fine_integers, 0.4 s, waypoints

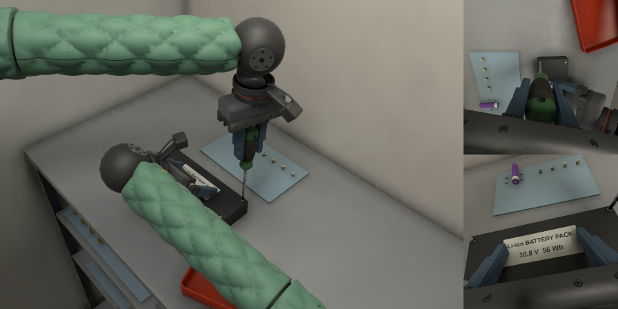R 826 -87 56, 61 -44 -65, -59 -81 0, 100. L 790 -202 193, 0 0 -100, -63 78 0, 32. Base. Camera 208 -237 698, 74 8 -67, 14 -99 4
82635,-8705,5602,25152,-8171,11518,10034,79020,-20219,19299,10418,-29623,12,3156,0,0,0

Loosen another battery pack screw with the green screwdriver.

82654,-8750,5140,25210,-8182,11447,10034,79377,-20371,18928,22739,-21684,-32,19,0,0,-2
